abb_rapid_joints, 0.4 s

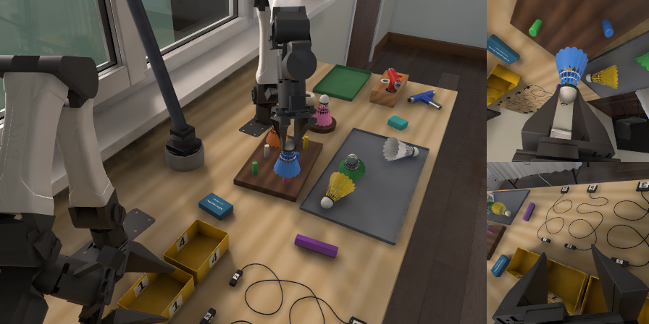R joints -57 -5 136 60 37 89, 302 -373 113, 60 54 -59, 55 -82 -18, 75. L joints 49 -5 110 49 91 2, 270 59 124, 30 -33 -90, 73 68 0, 25. Camera 600 -590 624, -46 65 -60, 82 57 0
T_ROB_R: MoveAbsJ [-56.8,-4.6,135.9,60.0,36.9,89.0], vmax, fine, tool0;
T_ROB_R: g_MoveTo 75.0;
T_ROB_L: MoveAbsJ [49.1,-4.6,109.8,48.5,90.8,2.0], vmax, fine, tool0;
T_ROB_L: g_MoveTo 25.0;

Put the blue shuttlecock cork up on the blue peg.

T_ROB_L: MoveAbsJ [43.2,-16.2,112.6,55.3,90.9,2.6], vmax, fine, tool0;
T_ROB_L: g_MoveTo 22.2;
